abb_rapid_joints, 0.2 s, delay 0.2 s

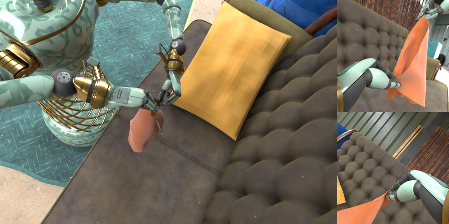R joints 160 46 42 127 52 32 -83, 441 -91 803, 51 31 -80, 79 19 58, 0, tips 12 36 105, 14 46 106, 5 38 53. L joints 74 49 93 102 -44 -17 1, 420 3 636, -23 -84 -49, -91 37 -20, 0, tips 13 -35 105, 13 -46 106, 5 -37 56. Torso joints 324. Camera 539 -311 1317, -11 41 -91, 86 49 12
T_ROB_R: MoveAbsJ [160.0,46.2,42.3,126.9,51.7,32.4,-82.5], vmax, fine, tool0;
T_ROB_R: g_MoveTo 0.0;
T_ROB_R: Set_thumb [12.4,35.5,105.1];
T_ROB_R: Set_index [13.6,46.1,106.3];
T_ROB_R: Set_middle [5.4,37.8,52.8];
T_ROB_L: MoveAbsJ [74.2,49.3,93.0,101.8,-44.0,-17.2,1.0], vmax, fine, tool0;
T_ROB_L: g_MoveTo 0.0;
T_ROB_L: Set_thumb [12.6,-35.2,105.5];
T_ROB_L: Set_index [13.4,-46.5,106.3];
T_ROB_L: Set_middle [5.1,-37.1,55.6];
Set_torso [324.3];

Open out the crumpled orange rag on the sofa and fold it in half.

T_ROB_R: MoveAbsJ [147.5,47.6,43.0,119.1,42.3,29.8,-81.9], vmax, fine, tool0;
T_ROB_R: g_MoveTo 0.1;
T_ROB_R: Set_thumb [19.0,76.5,77.4];
T_ROB_R: Set_index [23.1,3.8,75.2];
T_ROB_R: Set_middle [5.4,37.8,52.7];
T_ROB_L: MoveAbsJ [101.0,46.6,65.5,101.6,-57.0,-2.9,16.8], vmax, fine, tool0;
T_ROB_L: Set_thumb [18.8,-78.7,76.8];
T_ROB_L: Set_index [23.7,-4.0,74.3];
T_ROB_L: Set_middle [5.2,-37.1,53.2];
